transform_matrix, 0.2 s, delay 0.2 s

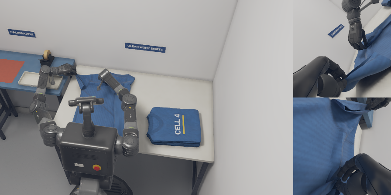R 721 67 838, 40 -39 -83, 46 87 -18, 6, tips 15 38 123, 21 60 125, 4 58 124, -13 58 122, -27 62 109. L 711 321 887, 46 -37 -81, -31 79 -53, 0, tips 17 -47 121, 21 -59 126, 4 -54 124, -12 -51 122, -28 -53 109. Base. Camera -762 -369 2444, 65 6 -76, 13 -99 4
right matrix: -0.789 0.464 0.403 0.721 0.310 0.867 -0.390 0.067 -0.531 -0.183 -0.828 0.838; gripper: 0.006; thumb: 0.015 0.038 0.123; index: 0.021 0.060 0.125; middle: 0.004 0.058 0.124; ring: -0.013 0.058 0.122; little: -0.027 0.062 0.109
left matrix: -0.831 -0.310 0.462 0.711 -0.497 0.786 -0.367 0.321 -0.249 -0.535 -0.807 0.887; gripper: 0.000; thumb: 0.017 -0.047 0.121; index: 0.021 -0.059 0.126; middle: 0.004 -0.054 0.124; ring: -0.012 -0.051 0.122; little: -0.028 -0.053 0.109
base: 0.000 0.000 0.000

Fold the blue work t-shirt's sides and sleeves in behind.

right matrix: -0.773 0.449 0.448 0.706 0.339 0.890 -0.306 0.093 -0.536 -0.085 -0.840 0.842; gripper: 0.027; thumb: 0.015 0.027 0.125; index: 0.021 0.067 0.125; middle: 0.004 0.066 0.125; ring: -0.013 0.066 0.122; little: -0.027 0.069 0.109
left matrix: -0.831 -0.309 0.462 0.711 -0.497 0.786 -0.367 0.321 -0.250 -0.535 -0.807 0.887; thumb: 0.018 -0.068 0.110; index: 0.020 -0.040 0.118; middle: 0.004 -0.049 0.121
